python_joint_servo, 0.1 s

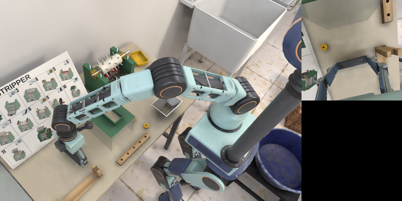R joints -60 57 -11 71 12 53 134, 398 497 797, 0 0 -100, -100 -5 0, 99. Torso joints 319. Base. Camera -7 683 1749, 31 -52 -80, -75 -64 13
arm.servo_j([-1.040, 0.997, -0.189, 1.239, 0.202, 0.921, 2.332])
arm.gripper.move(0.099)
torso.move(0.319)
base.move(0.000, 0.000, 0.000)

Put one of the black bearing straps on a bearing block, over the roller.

arm.servo_j([-1.019, 0.914, -0.200, 1.270, 0.193, 0.976, 2.306])
arm.gripper.move(0.090)
